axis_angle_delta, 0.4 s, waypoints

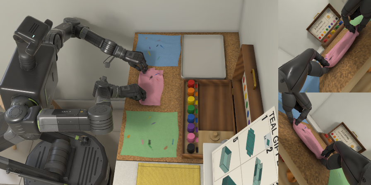R 497 103 22, 47 0 -88, 82 38 44, 0, tips 16 41 123, 24 56 125, 6 55 125, -10 43 56, -22 41 51. L 495 295 22, 46 1 -89, -85 29 -44, 0, tips 15 -36 126, 25 -49 125, 8 -51 127, -10 -43 56, -22 -42 51. Base. Camera 713 -1015 1433, -12 63 -77, 99 10 -8

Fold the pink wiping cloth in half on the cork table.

right position: 0.0 0.0 0.0; gripper: 0.0; thumb: 0.0 0.6 -0.3; index: -0.1 -0.4 -0.1; middle: 0.0 -0.3 -0.1; ring: 0.0 0.0 0.0; little: 0.0 0.0 0.0
left position: 0.0 0.0 -0.1; gripper: 3.0; thumb: 0.0 1.5 -0.1; index: 0.0 -2.2 0.1; middle: -0.2 -2.1 -0.1; ring: 0.0 0.2 0.6; little: 0.1 0.2 0.8
base: 0.0 0.0 0.0
